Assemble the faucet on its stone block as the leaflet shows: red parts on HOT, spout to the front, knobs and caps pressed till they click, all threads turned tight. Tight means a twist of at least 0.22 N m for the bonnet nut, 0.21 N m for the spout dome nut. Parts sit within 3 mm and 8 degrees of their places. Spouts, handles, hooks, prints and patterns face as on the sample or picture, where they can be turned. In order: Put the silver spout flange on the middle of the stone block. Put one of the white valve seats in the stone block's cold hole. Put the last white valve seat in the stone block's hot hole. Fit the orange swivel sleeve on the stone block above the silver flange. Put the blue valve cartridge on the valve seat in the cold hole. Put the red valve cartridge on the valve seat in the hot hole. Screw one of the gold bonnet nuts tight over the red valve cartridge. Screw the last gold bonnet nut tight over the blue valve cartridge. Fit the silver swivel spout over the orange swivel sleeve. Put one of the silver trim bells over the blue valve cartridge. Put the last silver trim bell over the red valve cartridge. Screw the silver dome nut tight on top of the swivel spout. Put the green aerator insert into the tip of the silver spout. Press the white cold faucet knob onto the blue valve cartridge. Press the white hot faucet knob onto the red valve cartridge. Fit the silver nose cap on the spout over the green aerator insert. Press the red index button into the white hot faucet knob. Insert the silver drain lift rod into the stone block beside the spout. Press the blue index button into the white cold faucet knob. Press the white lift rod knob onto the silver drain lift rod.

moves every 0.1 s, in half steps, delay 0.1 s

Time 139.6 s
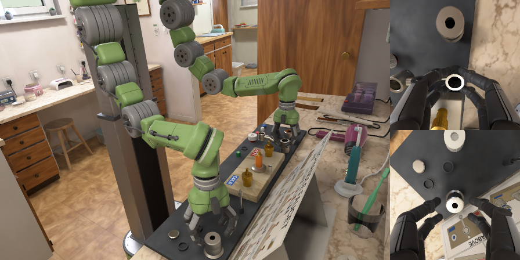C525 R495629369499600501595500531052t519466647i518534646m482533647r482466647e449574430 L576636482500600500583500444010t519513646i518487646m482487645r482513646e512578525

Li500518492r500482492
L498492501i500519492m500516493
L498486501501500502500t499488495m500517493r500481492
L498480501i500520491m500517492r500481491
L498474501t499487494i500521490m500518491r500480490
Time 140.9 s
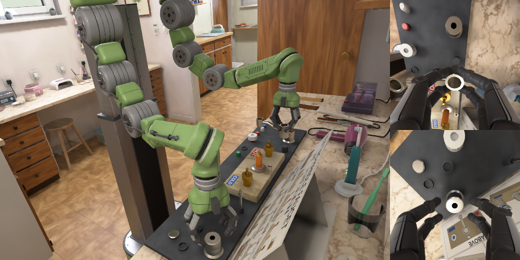C525 R495629369499600501595500531052t519466647i518534646m482533647r482466647e449574430 L573615478498600501583502444008t520511645i518487646m482488645r482512646e513571522

L425470425502494503500
L423474422501494502500
L426478423501494502500
L426478423500494504500
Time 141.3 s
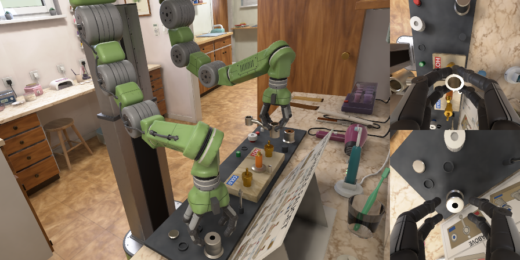C525 R495629369499600501595500531052t519466647i518534646m482533647r482466647e449574430 L558607463497600503585504448008t520511645i518487646m482488645r482512646e509567516

L429482428500494504500
L434486436499494503500
L456502459
L477514481499498503500
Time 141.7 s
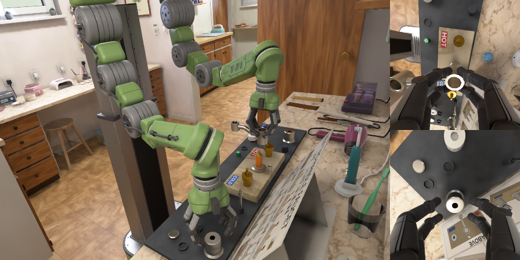C525 R495629369499600501595500531052t519466647i518534646m482533647r482466647e449574430 L544604447496600503588505452008t520511645i518487646m482488645r482512646e505564507

L494514497t498486493i501524488m501522489r501477488
hold
hold
Li501524488m501522489r501477489
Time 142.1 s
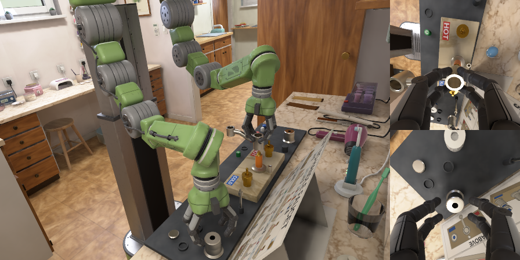C525 R495629369500600501595500531052t519466647i518534646m482533647r482466647e449574430 L541607444495600503588506453008t520511645i518487646m482488645r482512646e505565506

Li501524488m501522489r501477489
Li501524488m501522489r501477489
Li501524488m501522489r501477489
Li501524488m501522489r501477489
Li501524488m501522489r501477489
Li502524488m502522489r502477489
Li502524488m502522489r502477489
Li502524488m502522489r502477489
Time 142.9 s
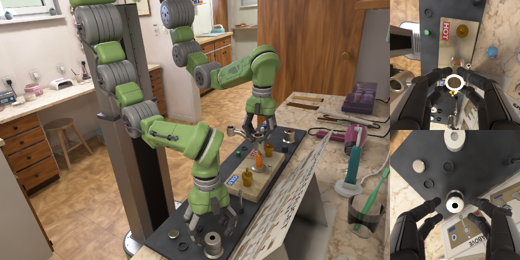C525 R495629369500600501595500531052t519466647i518534646m482533647r482466647e449574430 L541607444495600503588506453008t520511645i518487646m482488645r482512646e505566506

Li502524488m502522489r502477489
L500498504t498487494i502524488m502522489r502477489
L503502505i502524488m502522489r502477489
L504506507i502524488m502522489r502477489
L501510506500498500500i502524488m502522489r502477489
L499514503i502524488m502522489r502477489e502502499
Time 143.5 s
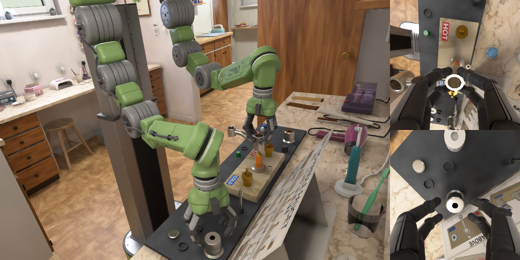C525 R495629369500600501595500531052t519466647i518534646m482533647r482466647e449574430 L542608445495600503588506453008t519511645i518487646m482488645r482512646e505566506

L498516501i502524488m502522489r502477489
L498518504i502524488m502522489r502477489
L498516504i502524487m502522488r502477488
L499512503i502524487m502522488r502477488
